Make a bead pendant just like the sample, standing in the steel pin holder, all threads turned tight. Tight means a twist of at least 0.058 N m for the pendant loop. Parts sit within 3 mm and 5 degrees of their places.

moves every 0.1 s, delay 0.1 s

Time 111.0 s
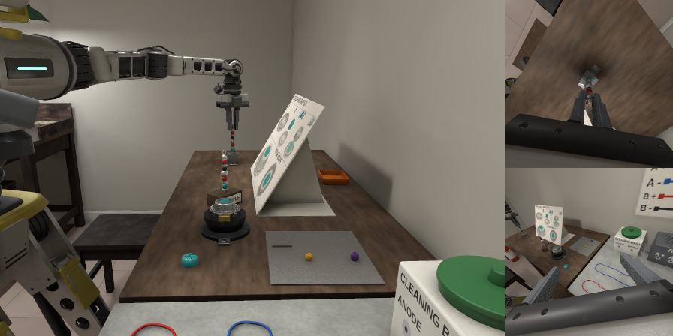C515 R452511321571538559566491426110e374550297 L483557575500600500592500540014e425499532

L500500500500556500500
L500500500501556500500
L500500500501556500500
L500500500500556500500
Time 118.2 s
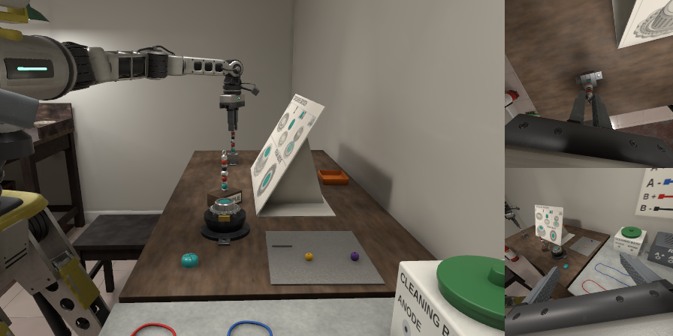C515 R452511321571538559566491426110e374550297 L483557575500600500449500414014e425499532

L500501500500557500500
L500501500500557500500
L500501501500556500500
L500501501500554500500
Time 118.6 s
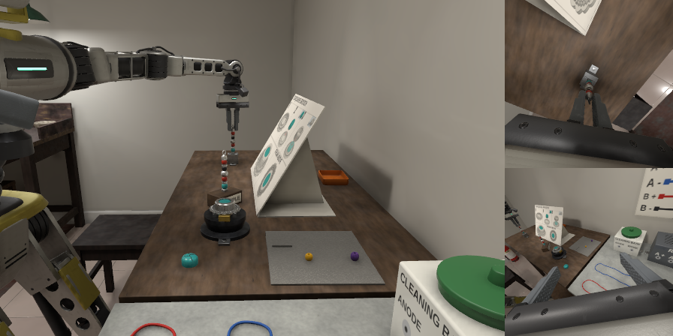C515 R452511321571538559566491426110e374550297 L483557575500600500402500481014e425500533

L500501500500545500500
L500500500500531500510
L500500500500506500507e500496499
L500500500500481500500
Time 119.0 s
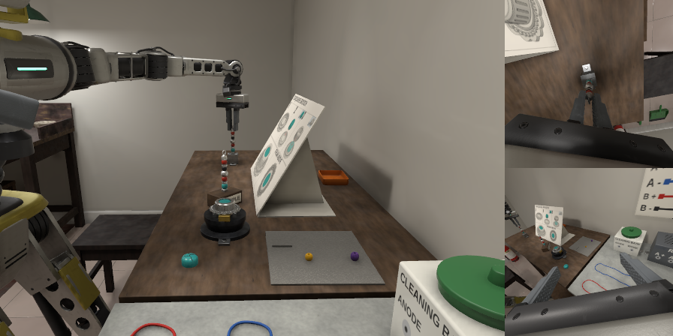C515 R452511321571538559566491426110e374550297 L483558575500600500411500545023e425500533

L501500500500462500500
L500501500500450500500
L500500500500445500500
L500500500500444500500
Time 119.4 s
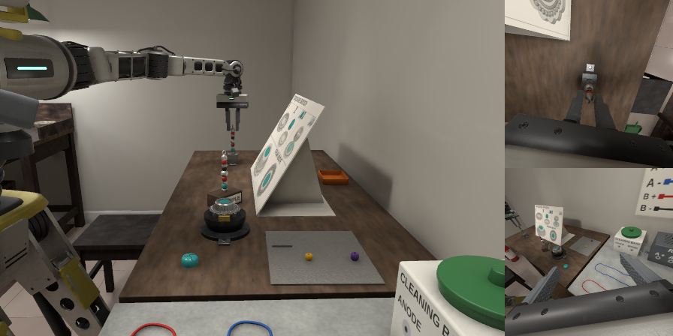C515 R452511321571538559566491426110e374550297 L483558575500600500400500498021e425499532

L500500500500443500500
L500500500500443500500
L500500500500444500500
L500500500500444500500
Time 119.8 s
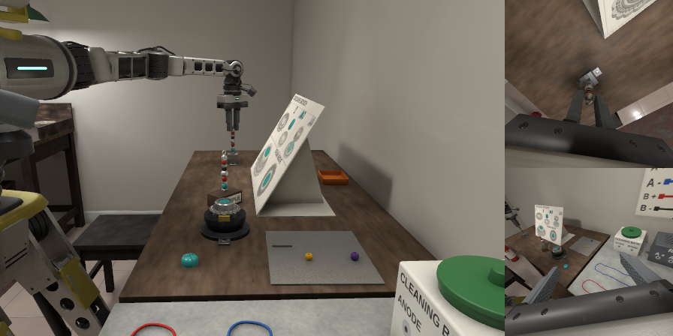C515 R452511321571538559566491426110e374550297 L483558575500600500435500424021e426500532

L500500500500444500500
L500500500500444500500
L500500500501444500500e500497500
L500500500501443500500
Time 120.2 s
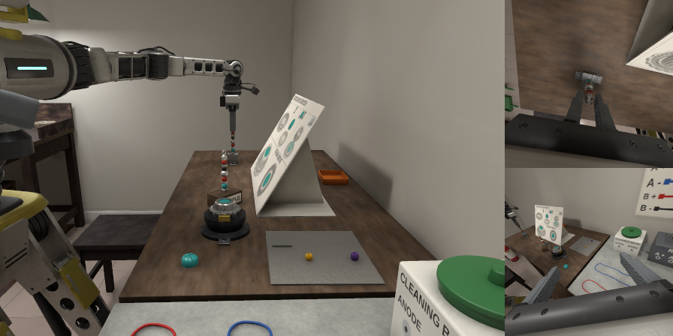C515 R452511321571538559566491426110e374550297 L483558575500600500512500401021e426500532

L501499499500443499500
L500500500500444500500
L499500500500444500500
L500500500500444500500
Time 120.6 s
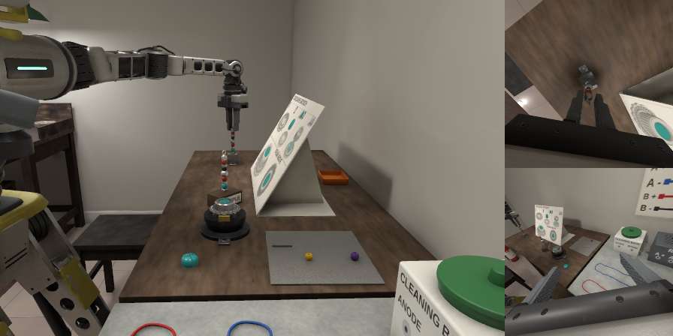C515 R452511321571538559566491426110e374550297 L483558575500600500582500443021e425499532

L500500500500444500500
L500500500500444500500
L500500500500444500500e501497499
L500500500500443500500
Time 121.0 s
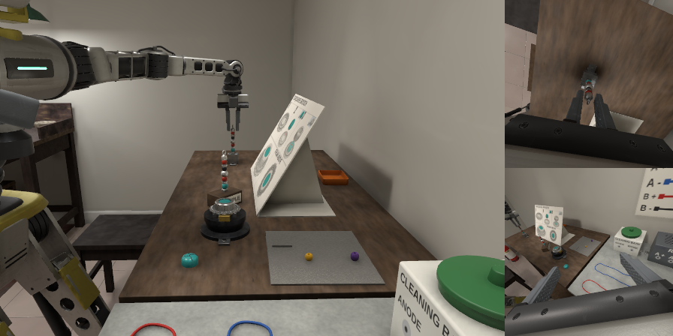C515 R452511321571538559566491426110e374550297 L483558575500600500597500523021e425499532

L500500500500443500500
L500500500500444500500
L500500500500444500500
L500500500500446499500
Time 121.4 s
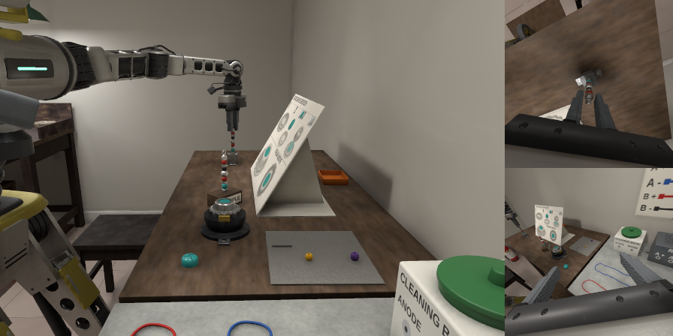C515 R452511321571538559566491426110e374550297 L483558575500600500548500588021e426499532

L500500500500455500500
L500500500500468500500
L500500500500483500500
L499500500500494500500
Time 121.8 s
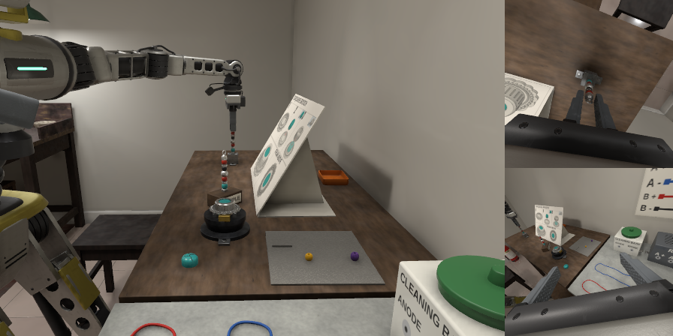C515 R452511321571538559566491426110e374550297 L483558575500600500484500599021e425499532

hold
L500500500
hold
L500500500500502500489
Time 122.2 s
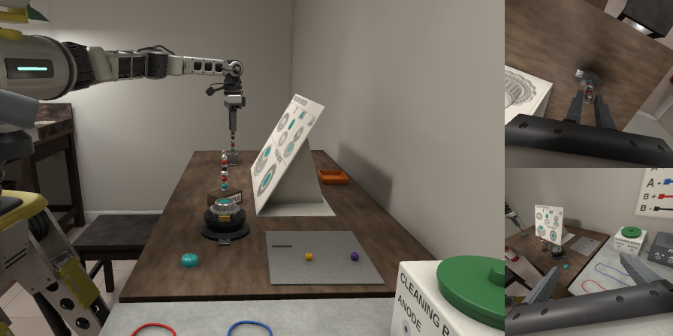C515 R452511321571538559566491426110e374550297 L483558575500600500479500598021e425499532

L500500500500512500500
L500500500500525500500
L500500500500539500500
L500500500500550500495
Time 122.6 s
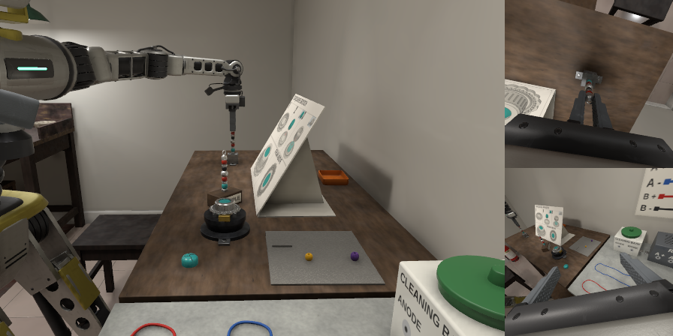C515 R452511321571538559566491426110e374550297 L483558575500600500505500600014e425499532

L500500500500556500500e501497499
L500500500500557500500
L500500500500557500500
L500500500500557500500
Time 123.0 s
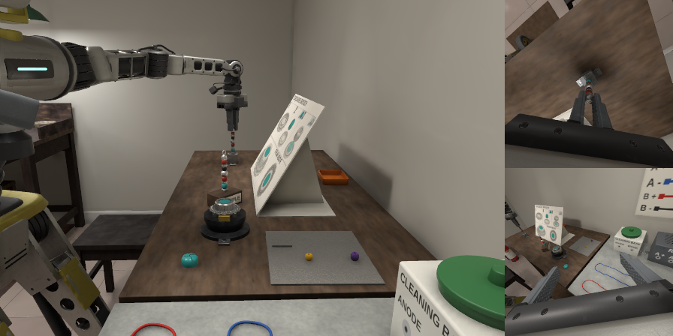C515 R452511321571538559566491426110e374550297 L483558575500600500576500565014e425498532

L500500500500557500500
L500500500500557500500
L500500500500557500500
L500500500500557500500
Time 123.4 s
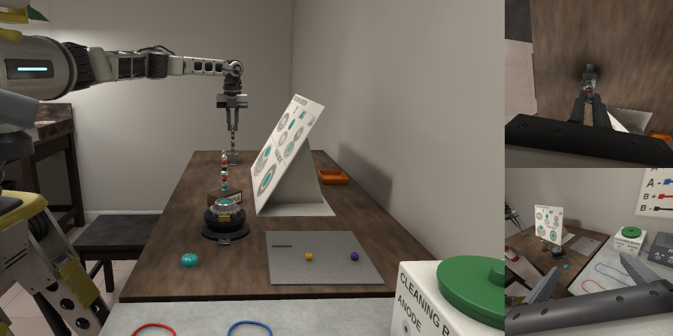C515 R452511321571538559566491426110e374550297 L483558575500600500599500486014e425499532

L500500500500557500500
L500500500500557500500
L501500500500557500500
L501500500500557500500
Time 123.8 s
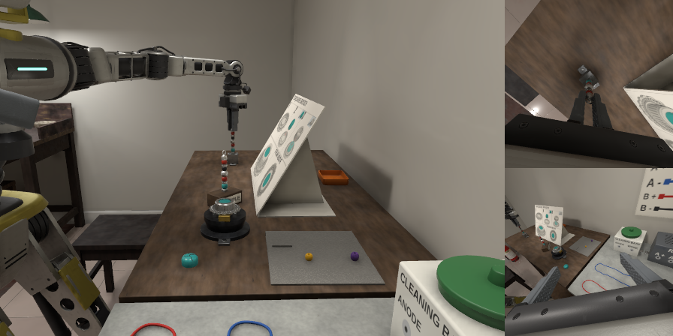C515 R452511321571538559566491426110e374550297 L483558575499600500555500416014e426500532

L500500500500557500500e500498500
L500500500500557500500
L500500500500557500500
L500500500500557500500
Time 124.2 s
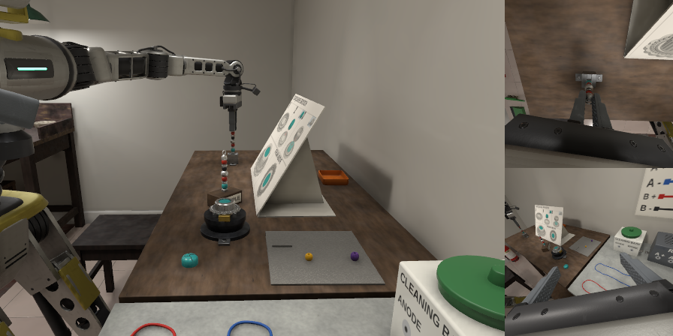C515 R452511321571538559566491426110e374550297 L483558575500600500474500404013e426499532

L500500500499557500500
L500500500500555500500
L500500500500545500500
L500500500500533500500
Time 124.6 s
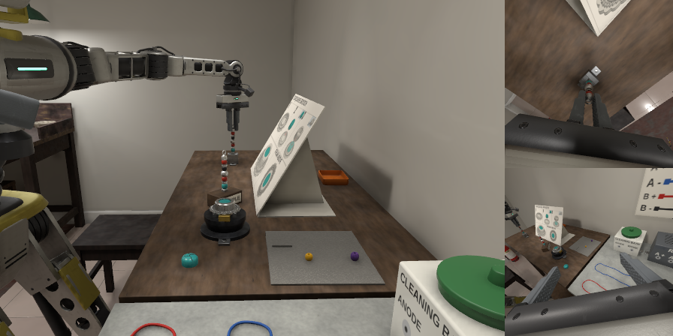C515 R452511321571538559566491426110e374550297 L483558575500600500412500453014e425500532

L500500500500518500500
L500500500500506500500
L500500500500501500500
hold
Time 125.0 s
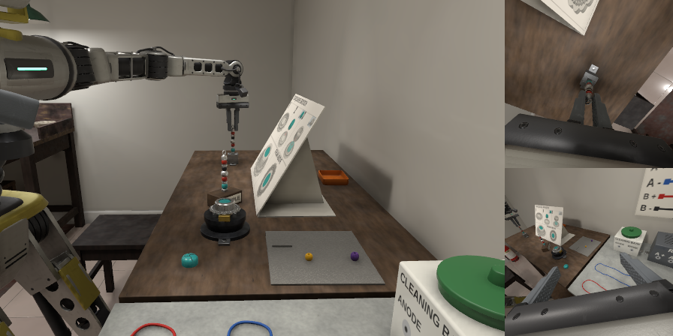C515 R452511321571538559566491426110e374550297 L483558575500600500404500474013e425500533

L500500500500502500500
L500500500500511500500
L500500500500522500500
L500500500500536500500
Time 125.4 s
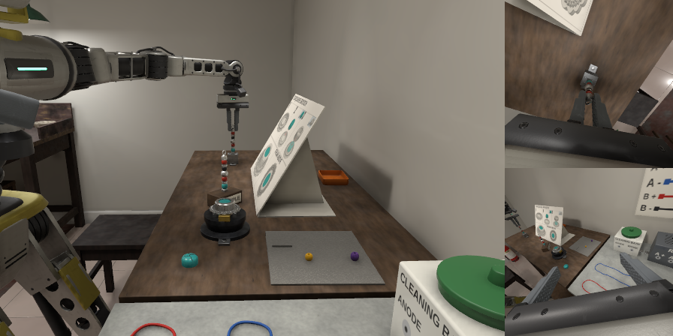C515 R452511321571538559566491426110e374550297 L483558575500600500401500485013e425500533

L500500500500545500500e500497499
L500500500500541500500
L500500500500531500500
L500500500500517500500
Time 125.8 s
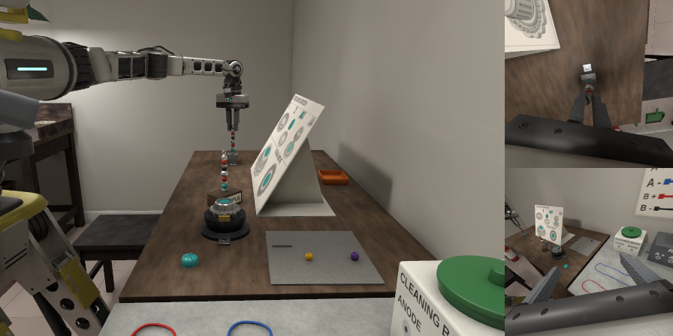C515 R452511321571538559566491426110e374550297 L483558575500600500409500541014e425499533

hold
hold
L500500500500495500500
L500500500500491500500
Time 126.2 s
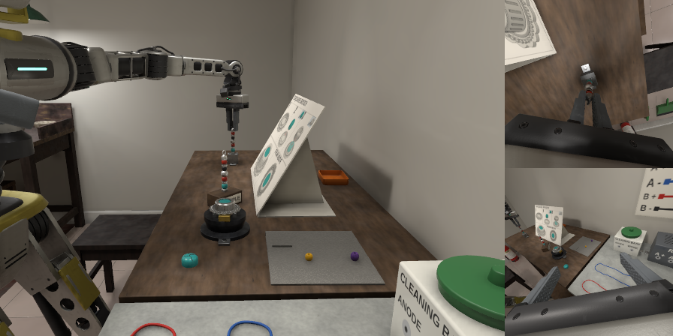C515 R452511321571538559566491426110e374550297 L483558575500600500413500549013e425499533

L500500500500493500500
L500500500500497500516
hold
hold
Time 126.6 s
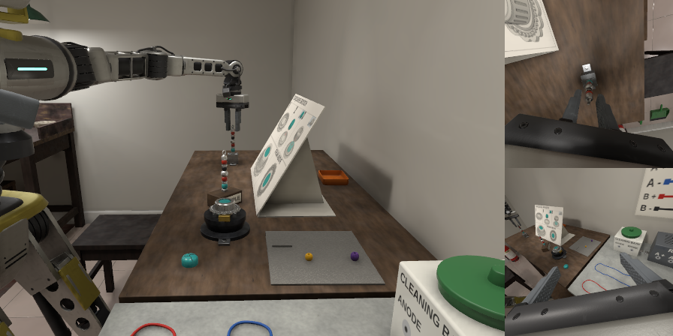C515 R452511321571538559566491426110e374550297 L483558575500600500409500542029e425499533

hold
L500498500
L500485500
L500472499500497499500
L497471497502481497500
